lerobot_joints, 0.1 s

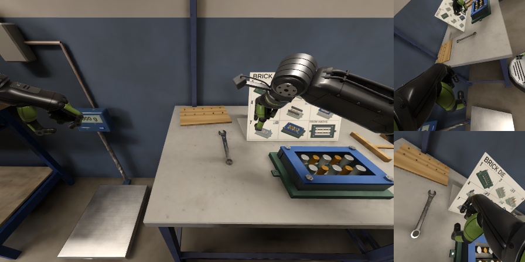R joints 103 48 -80 110 69 -96 73, 502 -205 154, -1 0 -100, 97 -26 -1, 17, tips 17 24 107, 17 68 107, 6 43 74, -10 40 66, -22 39 60. L joints 99 77 -65 95 118 -92 -32, 405 361 200, 0 0 -100, -51 86 0, 13, tips 17 -27 106, 18 -67 107, 7 -44 74, -10 -40 66, -21 -39 59. Torso joints 307. Base. Camera 108 1 438, 78 0 -62, 0 -100 0
{"right_j1.pos": 103.3, "right_j2.pos": 47.9, "right_j3.pos": -80.5, "right_j4.pos": 110.1, "right_j5.pos": 69.3, "right_j6.pos": -95.9, "right_j7.pos": 73.4, "right_grip.pos": 18, "right_thumb_x.pos": 16.9, "right_thumb_y.pos": 23.6, "right_thumb_z.pos": 106.7, "right_index_x.pos": 17.2, "right_index_y.pos": 68.4, "right_index_z.pos": 107.2, "right_middle_x.pos": 6.3, "right_middle_y.pos": 43.2, "right_middle_z.pos": 74.2, "right_ring_x.pos": -10.2, "right_ring_y.pos": 40.3, "right_ring_z.pos": 66.5, "right_little_x.pos": -21.6, "right_little_y.pos": 38.6, "right_little_z.pos": 59.7, "left_j1.pos": 98.5, "left_j2.pos": 77.1, "left_j3.pos": -65.2, "left_j4.pos": 95.3, "left_j5.pos": 118.0, "left_j6.pos": -92.2, "left_j7.pos": -32.4, "left_grip.pos": 14, "left_thumb_x.pos": 17.1, "left_thumb_y.pos": -27.3, "left_thumb_z.pos": 106.1, "left_index_x.pos": 17.5, "left_index_y.pos": -66.8, "left_index_z.pos": 107.3, "left_middle_x.pos": 6.7, "left_middle_y.pos": -43.8, "left_middle_z.pos": 73.6, "left_ring_x.pos": -9.6, "left_ring_y.pos": -40.3, "left_ring_z.pos": 65.6, "left_little_x.pos": -21.1, "left_little_y.pos": -39.3, "left_little_z.pos": 59.4, "t1.pos": 307.0, "forward.pos": 0.0, "left.pos": 0.0, "turn_left.pos": 0.0}

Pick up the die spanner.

{"right_j1.pos": 103.8, "right_j2.pos": 37.2, "right_j3.pos": -84.5, "right_j4.pos": 103.0, "right_j5.pos": 66.7, "right_j6.pos": -103.7, "right_j7.pos": 90.6, "right_grip.pos": 11, "right_thumb_x.pos": 16.9, "right_thumb_y.pos": 26.6, "right_thumb_z.pos": 105.7, "right_index_x.pos": 17.2, "right_index_y.pos": 66.4, "right_index_z.pos": 107.2, "right_middle_x.pos": 6.3, "right_middle_y.pos": 44.2, "right_middle_z.pos": 74.2, "right_ring_x.pos": -10.2, "right_ring_y.pos": 40.3, "right_ring_z.pos": 65.5, "right_little_x.pos": -20.6, "right_little_y.pos": 38.6, "right_little_z.pos": 59.7, "left_j1.pos": 98.5, "left_j2.pos": 77.2, "left_j3.pos": -65.2, "left_j4.pos": 95.3, "left_j5.pos": 118.1, "left_j6.pos": -92.1, "left_j7.pos": -32.4, "left_grip.pos": 14, "left_thumb_x.pos": 17.0, "left_thumb_y.pos": -27.2, "left_thumb_z.pos": 106.1, "left_index_x.pos": 17.5, "left_index_y.pos": -66.9, "left_index_z.pos": 107.3, "left_middle_x.pos": 6.7, "left_middle_y.pos": -43.8, "left_middle_z.pos": 73.8, "left_ring_x.pos": -9.6, "left_ring_y.pos": -40.3, "left_ring_z.pos": 65.7, "left_little_x.pos": -20.8, "left_little_y.pos": -39.3, "left_little_z.pos": 59.4, "t1.pos": 307.2, "forward.pos": 0.0, "left.pos": -0.1, "turn_left.pos": 0.0}
